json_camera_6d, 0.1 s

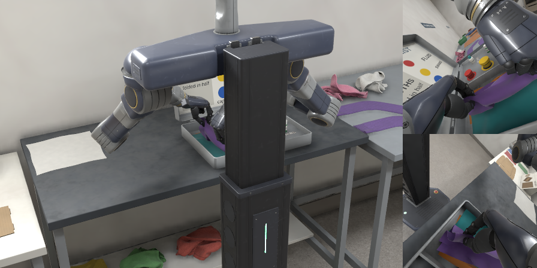R 98 27 1858, 23 81 54, -82 46 -33, 0, tips 15 37 125, 24 49 125, 8 49 127, -10 43 56, -22 42 51. L 11 -39 1973, 23 81 54, -82 46 -33, 0, tips 15 -45 122, 25 -56 125, 6 -58 123, -11 -43 56, -22 -42 51. Base. Camera 924, -3 -89 -45
{"right": {"position": [0.098, 0.027, 1.858], "rotation": [0.519, 0.369, -0.771, -0.822, 0.463, -0.332], "gripper": 0.000, "thumb": [0.015, 0.037, 0.125], "index": [0.024, 0.049, 0.125], "middle": [0.008, 0.049, 0.127], "ring": [-0.010, 0.043, 0.056], "little": [-0.022, 0.042, 0.051]}, "left": {"position": [0.011, -0.039, 1.973], "rotation": [0.517, 0.371, -0.772, -0.824, 0.459, -0.331], "gripper": 0.000, "thumb": [0.015, -0.045, 0.122], "index": [0.025, -0.056, 0.125], "middle": [0.006, -0.058, 0.123], "ring": [-0.011, -0.043, 0.056], "little": [-0.022, -0.042, 0.051]}, "base": [0.000, 0.000, 0.000]}

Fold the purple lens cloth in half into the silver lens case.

{"right": {"position": [0.092, 0.031, 1.855], "rotation": [0.511, 0.368, -0.776, -0.822, 0.473, -0.317], "gripper": 0.000, "thumb": [0.017, 0.060, 0.116], "index": [0.021, 0.038, 0.120], "middle": [0.005, 0.038, 0.120], "ring": [-0.011, 0.043, 0.056], "little": [-0.022, 0.042, 0.051]}, "left": {"position": [0.006, -0.034, 1.974], "rotation": [0.509, 0.370, -0.777, -0.824, 0.470, -0.316], "gripper": 0.001, "thumb": [0.017, -0.057, 0.117], "index": [0.022, -0.047, 0.122], "middle": [0.006, -0.055, 0.122], "ring": [-0.011, -0.043, 0.056], "little": [-0.021, -0.041, 0.051]}, "base": [0.000, 0.000, 0.000]}
